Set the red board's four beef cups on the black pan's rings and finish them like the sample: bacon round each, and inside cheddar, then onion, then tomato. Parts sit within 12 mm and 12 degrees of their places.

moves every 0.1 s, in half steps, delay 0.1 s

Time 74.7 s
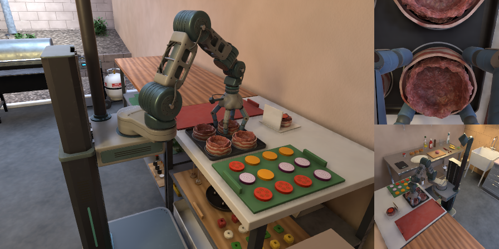C526 R551621503500600500537500593095t500444657i558500657m500558658r444500658e506512466

R500500500
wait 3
R500500500t500502500i497500500m501497500r503500500
Rt500501500i499500500m500501500r499500500
R500502500t500498500i502500500m500502500r498500500
Rt500495500i504500500m500504500r496500500
R500494500t500491500i507500500m500507500r492500500
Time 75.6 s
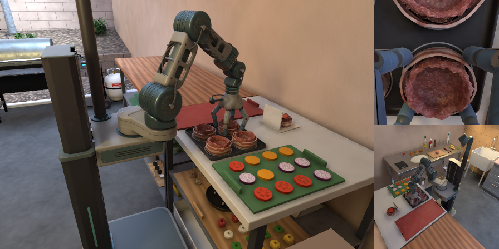C526 R551621503500600500537500593098t500443657i560500657m500560658r442500658e506513466

R500482500t500493500r493500500
R500462500i503500500m500502500r496500500
R501450491
R507454459
R513468425
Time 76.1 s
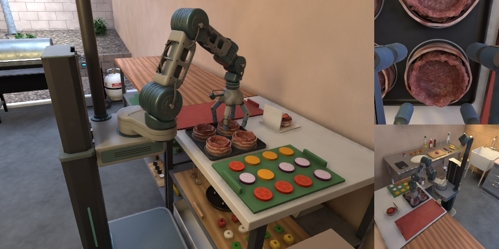C526 R552613501501600500537499593111t500435657i565500657m500565658r436500658e502510461

R516484403
R518494396
R519500393
R519500393
R519500393
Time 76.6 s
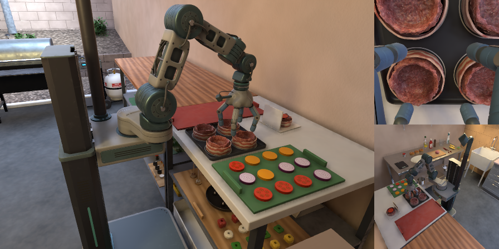C526 R556610475500600501537499593111t500435657i565500657m500565658r436500658e499508449

R517500394
R518500396
R518502396
R518510402e509516465
R516520415e512518468
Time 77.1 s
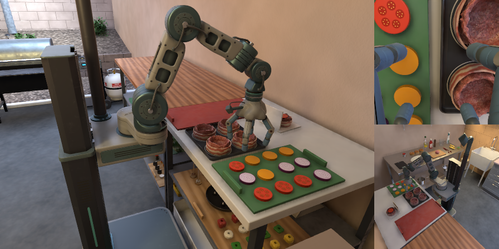C526 R562610447500600501537499593111t500435657i565500657m500565658r436500658e499510439

R509530448
R504534482
R499526498
hold
hold
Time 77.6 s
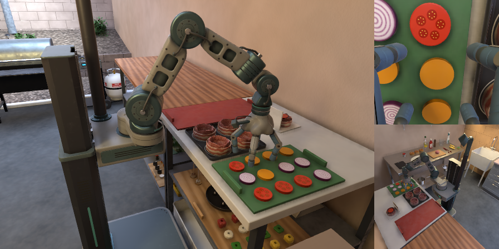C526 R563617438500600500537500593111t500435657i565500657m500565658r436500658e502512437

hold
hold
hold
R500506500t500512500i488500500m500489500r511500500
R500512500
R502514499t500512500i488500500m500489500r511500500
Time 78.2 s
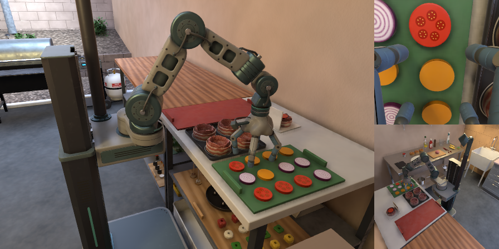C526 R563618438500600500537500593095t500444658i557500658m500558658r443500658e503513437

R502514499t500512500i488500500m500488500r512500500
R501512502t500511500i488500500m500488500r512500500
R499508503t500503499i495500499m500495499r505500499
Rt500505499i492500499m500492498r508500498
Rt500502500i498500500m500497499r503500499
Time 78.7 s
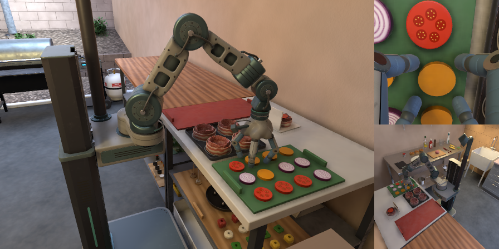C526 R563620438500600500537500593071t500455657i545500657m500545657r455500657e504514437

Rt500505500i494500499m500493499r507500499
Rt500499501i501500501m500501501r499500501
R499502498t500499501i500500501m500500501r499500501
R500506500i501500501
R500510500
R500510500
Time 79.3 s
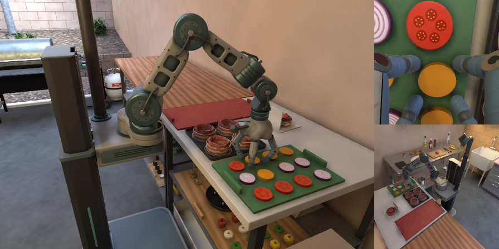C526 R563621438500600500537500593066t500457658i542500658m500542658r458500658e505514437

R500500500
Rt500500499
hold
hold
hold
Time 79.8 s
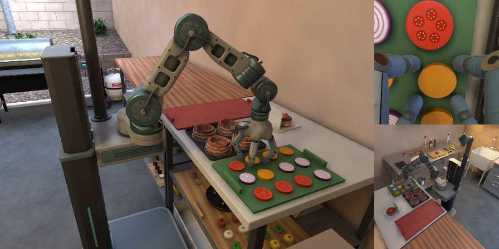C526 R563621438500600500537500593066t500458657i542500658m500542658r458500658e505514437

hold
R500502500t500507501i491500500m500491500r509500500
R500504500498502501500t500511501i487500500m500488500r512500500
Rt500511501m500489500r511500500
R503504501500500500500t500503499i494500499m500495499r505500499
Rt500504498i493500497m500492497r507500497
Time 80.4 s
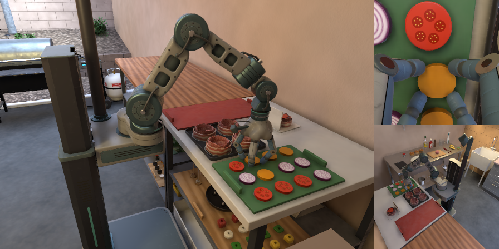C526 R563621438500600500538500593049t500466658i534500658m500534658r466500658e505514437

hold
hold
hold
R500488500t500505498i491500497m500491497r509500497
R497470503
R486450520i490500497m500490497
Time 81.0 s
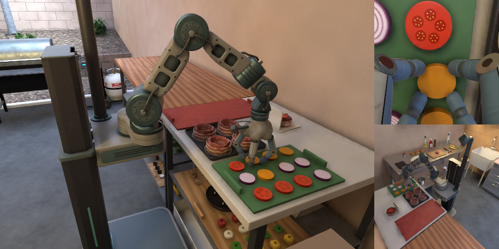C526 R563620438500600500538500593048t500466657i534500657m500533657r467500657e503513437

R472442540
R455456563
R441478579
R435494585
R436498587
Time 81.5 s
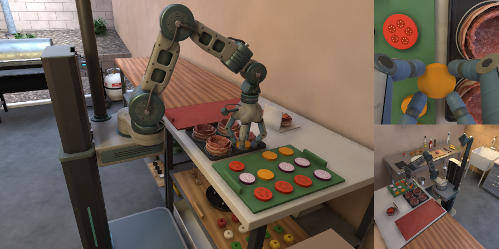C526 R552610452500600500538500593048t500466657i534500657m500533657r467500657e490506442

R436500589
R436500587
R436500587
R436500587
R438502586
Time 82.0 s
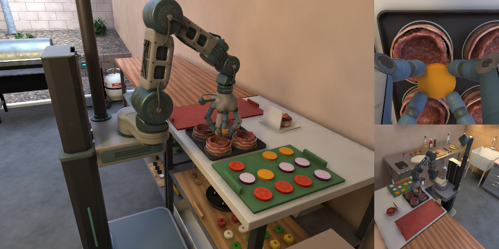C526 R535609475501600499538500593048t500466657i534500657m500533657r467500657e483504445

R443504578
R455508559
R471512538
R486508520
hold
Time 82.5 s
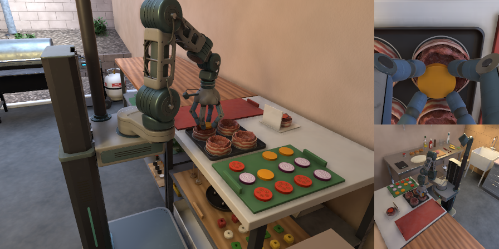C526 R523611491500600499538500593048t500466657i534500657m500533657r467500657e484504448

hold
hold
R500502500t500504499i493500498m500493498r507500498
Rt500501499i498500499m500498499r502500499
R500502500t500499500i501500500m500501500r499500500
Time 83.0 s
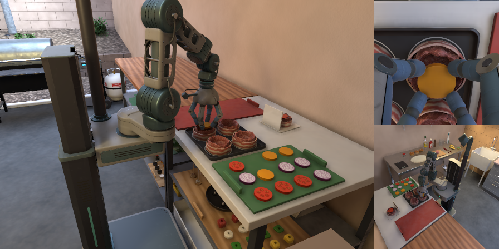C526 R523612491500600500538500593048t500466657i534500657m500533657r467500657e484504448

Rt500497500i503500500m500503500r497500500
R500494500t500495500i505500500m500505500r495500500
R503486497t500489500i511500500m500512500r488500500
R513486478t500491500i509500500m500510500r490500500
R528492454
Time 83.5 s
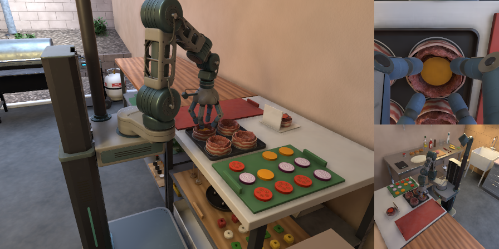C526 R523610491500600500538500593065t500458657i542500658m500542658r459500657e483504447

R542496429m500502500
R550498416
R555498410
R556500407
R558500407e515510484
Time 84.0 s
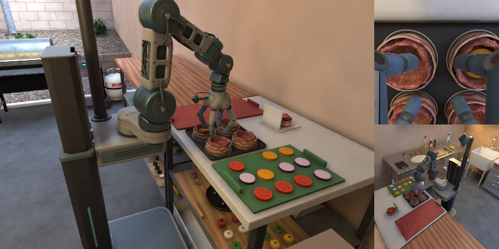C526 R536609471500600500538500593072t500454657i546500657m500545658r454500657e483504443

R556500407
R553500406
R557500409
R558500409
R556500407
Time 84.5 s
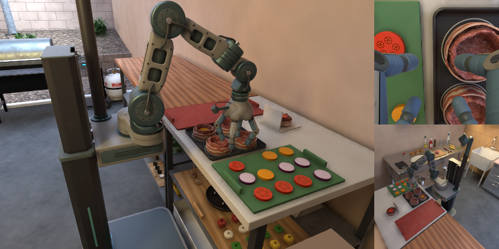C526 R551609446499600500538500593072t500454657i546500657m500545658r454500657e491507438

R556500407
R557502409
R554512414
R547522424
R532532448
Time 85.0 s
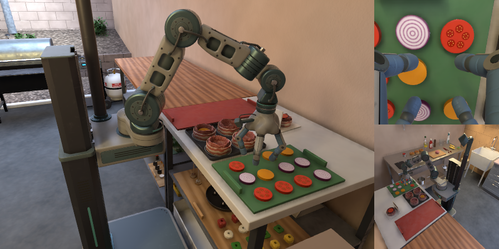C526 R566611422499600501538500593072t500454657i546500657m500545658r454500657e504513431

R516534475e522522484
R506522494
hold
hold
R501500502
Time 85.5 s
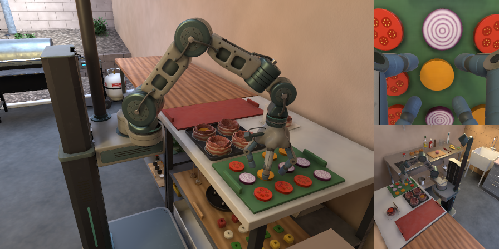C526 R569616417500600500538500593072t500454657i546500657m500545658r454500657e507516429

R500502500t500503500i497500500m500497500r503500500
R500516500t500502500i495500499m500495499r505500499
R499528503t500503500i497500500m500497500r503500500
R499526503t500502500i496500499m500496499r504500499
R500516500t500499500i501500500m500500501r499500500
